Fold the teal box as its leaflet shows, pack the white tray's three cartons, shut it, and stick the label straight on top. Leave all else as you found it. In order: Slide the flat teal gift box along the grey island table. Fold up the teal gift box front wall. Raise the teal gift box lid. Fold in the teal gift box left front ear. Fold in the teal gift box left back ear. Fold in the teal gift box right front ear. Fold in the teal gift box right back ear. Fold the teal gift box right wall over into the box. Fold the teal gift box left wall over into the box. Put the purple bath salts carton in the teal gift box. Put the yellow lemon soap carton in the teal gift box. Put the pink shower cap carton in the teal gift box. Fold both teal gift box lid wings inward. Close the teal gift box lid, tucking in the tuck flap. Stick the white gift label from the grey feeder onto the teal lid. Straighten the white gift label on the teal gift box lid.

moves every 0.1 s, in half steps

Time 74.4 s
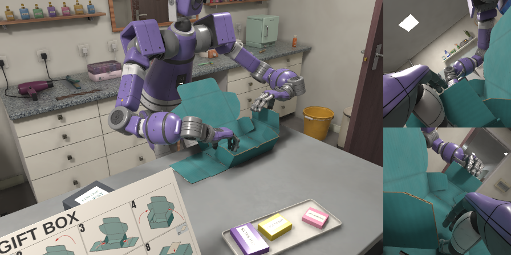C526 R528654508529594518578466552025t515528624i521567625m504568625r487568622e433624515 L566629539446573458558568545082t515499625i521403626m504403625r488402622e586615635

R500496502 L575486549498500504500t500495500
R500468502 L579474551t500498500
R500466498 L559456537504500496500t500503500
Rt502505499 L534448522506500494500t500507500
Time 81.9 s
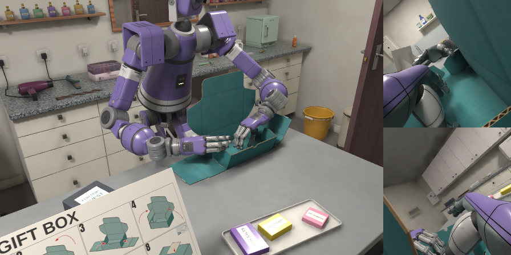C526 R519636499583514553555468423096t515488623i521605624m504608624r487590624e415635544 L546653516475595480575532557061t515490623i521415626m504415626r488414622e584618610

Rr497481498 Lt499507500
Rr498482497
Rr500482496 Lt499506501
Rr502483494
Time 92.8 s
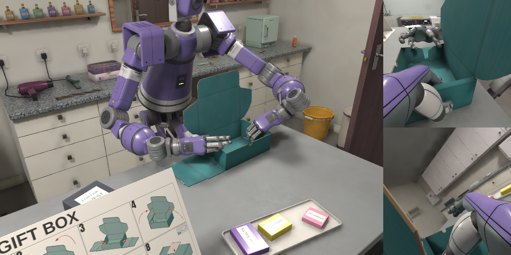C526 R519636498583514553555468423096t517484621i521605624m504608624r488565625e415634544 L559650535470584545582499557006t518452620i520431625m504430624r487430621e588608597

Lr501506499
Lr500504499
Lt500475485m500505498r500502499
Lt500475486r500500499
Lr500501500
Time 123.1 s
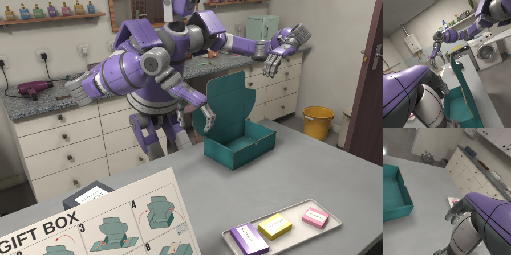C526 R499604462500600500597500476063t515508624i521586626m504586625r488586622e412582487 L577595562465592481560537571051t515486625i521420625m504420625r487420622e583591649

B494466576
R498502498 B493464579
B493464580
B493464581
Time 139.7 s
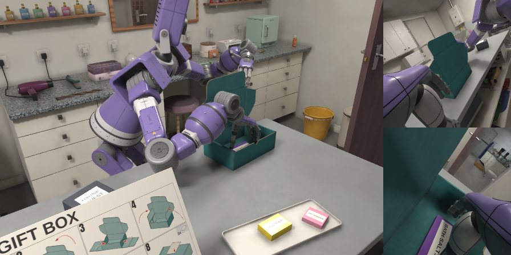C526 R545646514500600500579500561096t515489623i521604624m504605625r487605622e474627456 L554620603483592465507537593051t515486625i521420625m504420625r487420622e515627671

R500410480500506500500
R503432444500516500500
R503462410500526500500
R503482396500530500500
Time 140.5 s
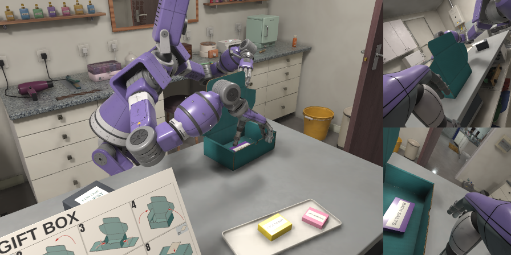C526 R547631482500600500595500530096t515489623i521604624m504605625r487605622e462613448 L554620603483592465507537593051t515486625i521420625m504420625r487420622e515627671

R505508420498538500500
R503510424498540500500
R503508426498540500500
R503510426500538500500
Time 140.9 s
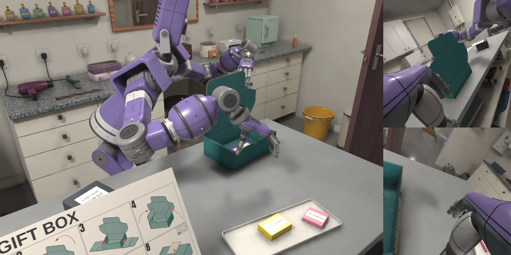C526 R548632466500600500600500502096t515489623i521604624m504605625r487605622e456609446 L554620603483592465507537593051t515486625i521420625m504420625r487420622e515627671

R505508426500538500500
R505510426500538500500
R505508426498540500500
R503508426498540500500
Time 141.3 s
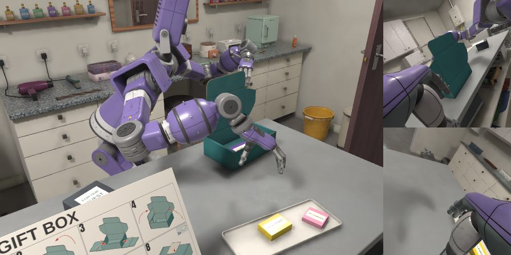C526 R549634452500600501598500478096t515489623i521604624m504605625r487605622e454608446 L554620603483592465507537593051t515486625i521420625m504420625r487420622e515627671

R503508426498538500500
R505510424500538500500
R505510426500538500500
R505510426498540500500
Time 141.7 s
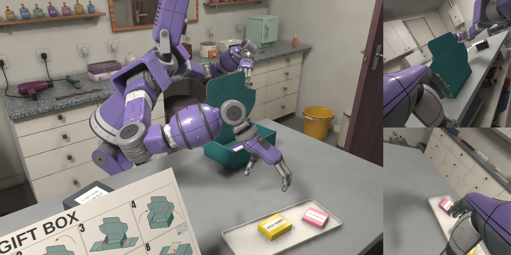C526 R550636434500600501586501449096t515489623i521604624m504605625r487605622e457610446 L554620603483592465507537593051t515486625i521420625m504420625r487420622e515627671

R503508424498540500500
R503508424498540500500
R503510424498538500500
R505512426498538500500
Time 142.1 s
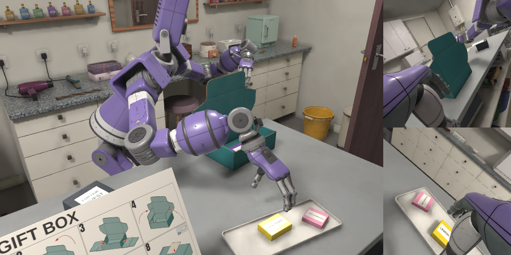C526 R551638420500600500570500429096t515489623i521604624m504605625r487605622e463613448 L554620603483592465507537593051t515486625i521420625m504420625r487420622e515627671

R505520438500532500500
R503532456498522500500
R500534478498512500500
R500520492
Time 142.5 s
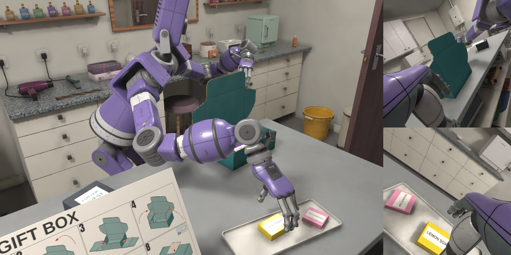C526 R551644409500600500554500416096t515489623i521604624m504605625r487605622e468615449 L554620603483592465507537593051t515486625i521420625m504420625r487420622e515627671

hold
hold
hold
hold
R502504500t500501500i500494501m500498500r500498500
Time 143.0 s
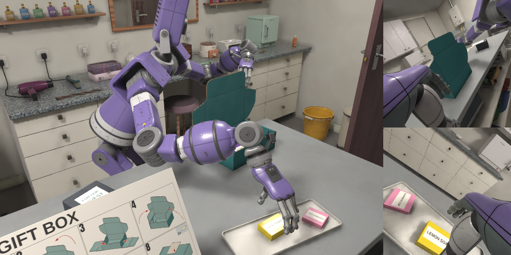C526 R551644409500600500554500416096t515489623i521604624m504605625r487605622e468615449 L554620603483592465507537593051t515486625i521420625m504420625r487420622e515627671

R502508500t500506501i500488501m500492500r500492500
R502512500t499511501i500486501m500488500r500488500
R502510500t499515501i500488500m500488500r500488500
R502510500t500512500i500496500m500488500r500488500
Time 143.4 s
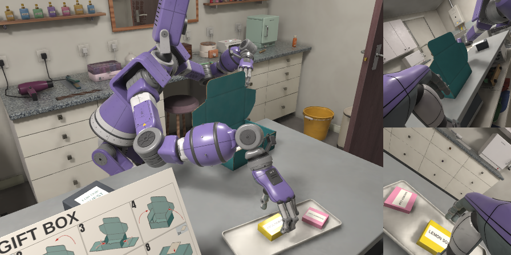C526 R552646409500600500554500416073t515502625i521588625m504592625r487592622e468616450 L554620603483592465507537593051t515486625i521420625m504420625r487420622e515627671

R500510500t500509500i500496500m500495500r500495500
R500512500t500504500i500497500m500495500r500495500
R502512500t500502500i500498500m500499500
R502512500t500506500i500496500m500498500
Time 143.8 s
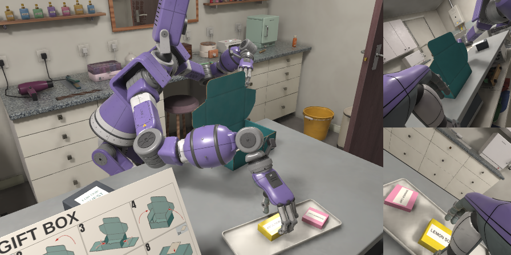C526 R552648409500600500554500416063t515508625i521585625m504586625r487586622e468617450 L554620603483592465507537593051t515486625i521420625m504420625r487420622e515627671

R502512500t500500499i500499500
R500516500t500504500i500497500m500497500
R500520500t500498500i500501500m500499500
R500522500
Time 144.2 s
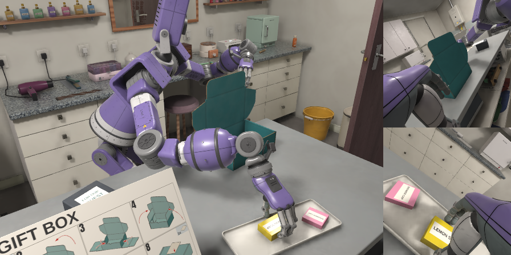C526 R552652409500600500554500416058t515511624i521583626m504584625r487585622e468618450 L554620603483592465507537593051t515486625i521420625m504420625r487420622e515627671

R500520500
R500512502
hold
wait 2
Rt500505500i500495500m500495500r500495500
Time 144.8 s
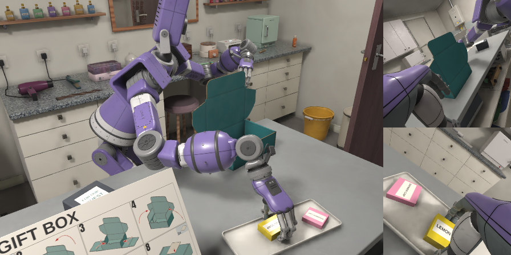C526 R552654409500600500554500416060t515509624i521584626m504585625r487585622e467619451 L554620603483592465507537593051t515486625i521420625m504420625r487420622e515627671

hold
Rt500505500i500495500m500495500r500495500
Rt500504500i500495500m500495500r500495500
Rt500504500i500495500m500495500r500495500
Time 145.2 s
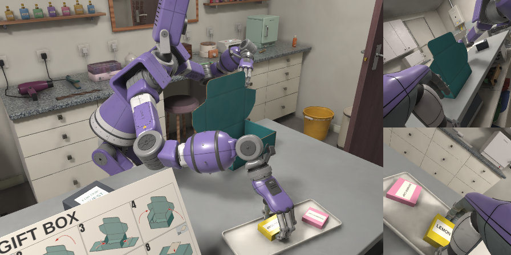C526 R552654409500600500554500416050t515514624i521579626m504580626r487580622e467619451 L554620603483592465507537593051t515486625i521420625m504420625r487420622e515627671

Rt500499500i500500499m500495500r500495500
Rt500504500i500499500m500500499r500495500
Rt500509499i500496499m500500499r500499500
Rt500514498i500493499m500499499r500499500
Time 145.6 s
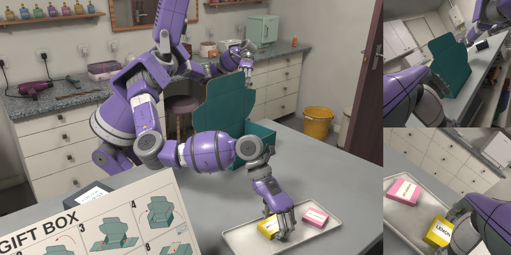C526 R552654409500600500554500416049t515514625i521577625m504577625r487576622e467619451 L554620603483592465507537593051t515486625i521420625m504420625r487420622e515627671

Ri500494499
Rt500513498i500493499m500496499
Rm500496500r501498499
hold
Rt500512499
R500488500
R500464500
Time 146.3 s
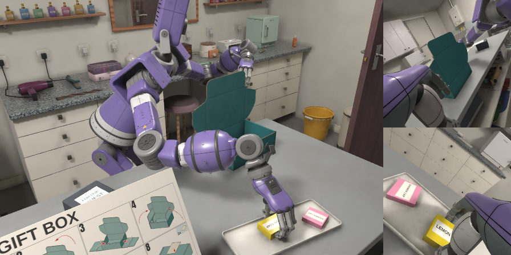C526 R552653409500600500554500416047t516515625i521577625m504577625r488576622e467619451 L554620603483592465507537593051t515486625i521420625m504420625r487420622e515627671

R500440510500496500500
R498428530500484500500
R497436550500474500500
R495458566500466500500e470478488
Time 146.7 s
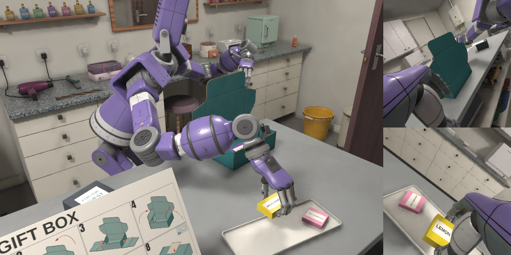C526 R552640416500600500564500424047t516515625i521577625m504577625r488576622e466615449 L554620603483592465507537593051t515486625i521420625m504420625r487420622e515627671

R495474574500462500500e466480490
R495480576502462500500e468482492
R497484576502460500500
R497488576502460500500
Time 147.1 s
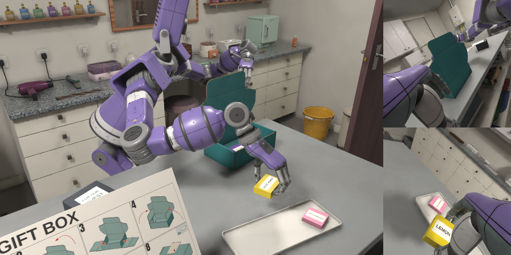C526 R551636430500600500581500441047t516515625i521577625m504577625r488576622e459611447 L554620603482592465507537593051t515486625i521420625m504420625r487420622e515627671

R495490574500460502500
R495492576500460500500
R497492574502462500500
R495494574502462500500
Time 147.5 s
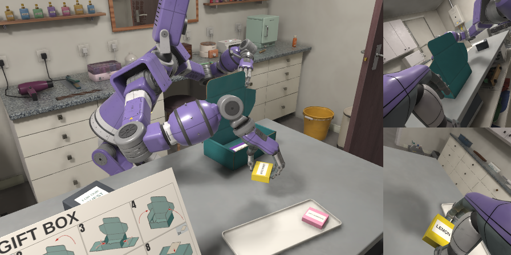C526 R550634445500600499594500466047t516515625i521577625m504577625r488576622e456609446 L554620603483592465507537593051t515486625i521420625m504420625r487420622e515627671

R497492576502460500500
R495492574502462500500
R495492574502462500500
R495492574500462500500
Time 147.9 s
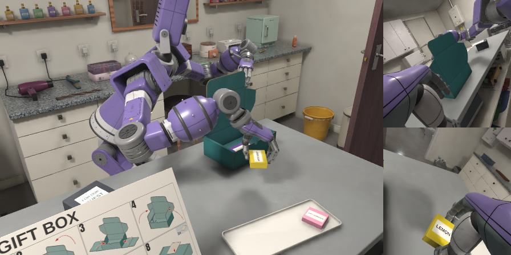C526 R548632463500600500600500497047t516515625i521577625m504577625r488576622e456609446 L554620603483592465507537593051t515486625i521420625m504420625r487420622e515627671

R497492574500460502500t499512498m500497499r500499500
R497492574500460502500
R497492576502462500500
R495494582502462500500
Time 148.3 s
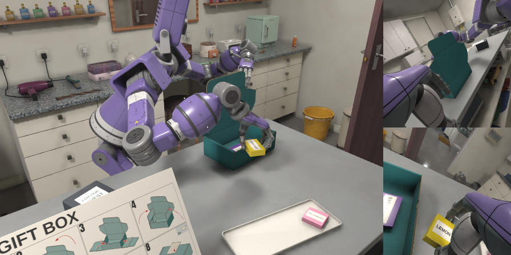C526 R547631479500600500597500525047t515515624i521577625m504577625r488577622e461613448 L554620603483592465507537593051t515486625i521420625m504420625r487420622e515627671

R495496590502462500500
R495500600500464500500
R495502608500466500500
R495504608500468500500
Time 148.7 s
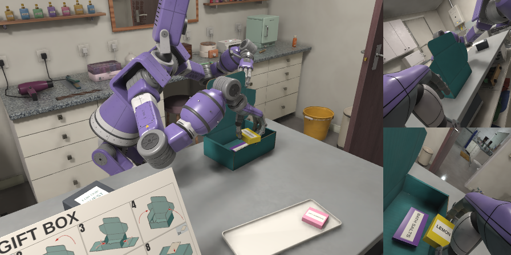C526 R546631500500600499587501549047t515515624i521577625m504577625r488577622e470618451 L554620603483592465507537593051t515486625i521420625m504420625r487420622e515627671

R495504600502472500500
R495502582502476500500
R497502552500484500500
R500500522
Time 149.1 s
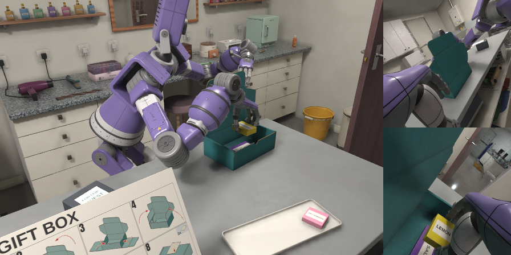C526 R545632515500600499579501562047t515515624i521577625m504577625r488577622e480623456 L554620603483592465507537593051t515486625i521420625m504420625r487420622e515627671

hold
R500500498502500500500
hold
R500500500
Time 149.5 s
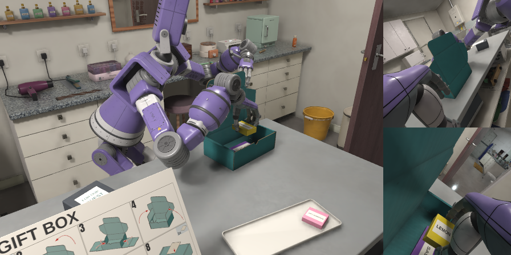C526 R545632515500600500579500562047t515515624i521577625m504577625r488577622e481623456 L554620603483592465507537593051t515486625i521420625m504420625r487420622e515627671

R500506500
R500520500
R500538500
R500552500
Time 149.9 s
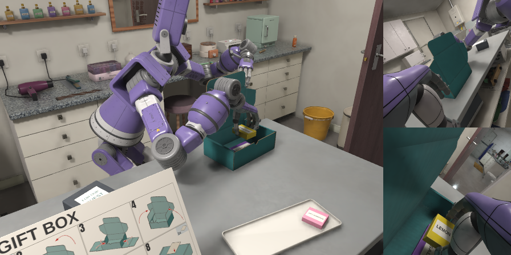C526 R545636515500600500579500562047t515515624i521577625m504577625r488577622e479624456 L554620603483592465507537593051t515486625i521420625m504420625r487420622e515627671

R498560500
R498562500
R500554500
R500536500
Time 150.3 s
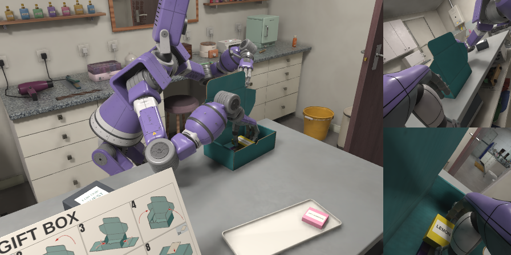C526 R545649515500600500579500562047t515515624i521577625m504577625r488577622e473629457 L554620603483592465507537593051t515486625i521420625m504420625r487420622e515627671

R500518500
Rt501512499
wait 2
R500502500t500506499i500497500m500498500r500499500
Rt499500500i500499500m500499500r500500501
Rt500499500i500501500m500501500r500501500
Rt500499500i500502500m500502500r500502500
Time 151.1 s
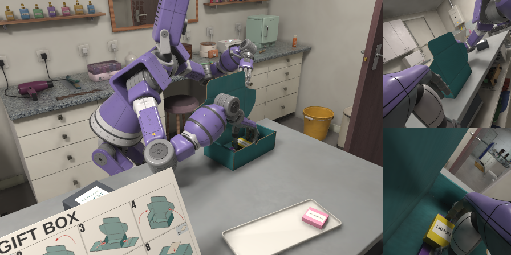C526 R545650515500600500579500562049t515514624i521577625m504577625r488577622e472629457 L554620603483592465507537593051t515486625i521420625m504420625r487420622e515627671

Rt500498500i500503500m500503500r500503499
R500500500t500497500i500503500m500503500r500503500
Rt500494500i500506500m500507500r500508500
hold
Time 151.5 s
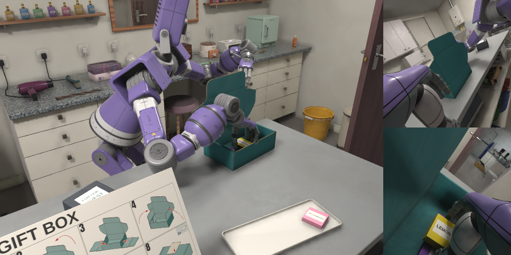C526 R545651515500600500579500562057t515510624i521582625m504582625r487582622e472629457 L554620603483592465507537593051t515486625i521420625m504420625r487420622e515627671

Rt500497500i500504500
hold
hold
hold
R500486500
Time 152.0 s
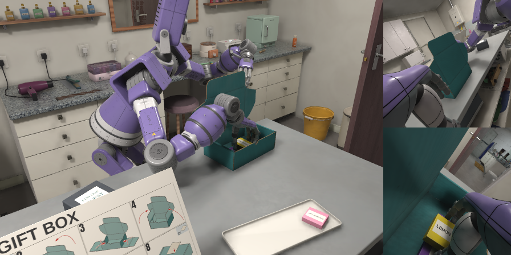C526 R545650515500600500579500562064t515507624i521586625m504586625r487587622e472629457 L554620603483592465507537593051t515486625i521420625m504420625r487420622e515627671

R500462500
R502434496500502500500
R504408490500504500500
R512416466500514500500t500501500
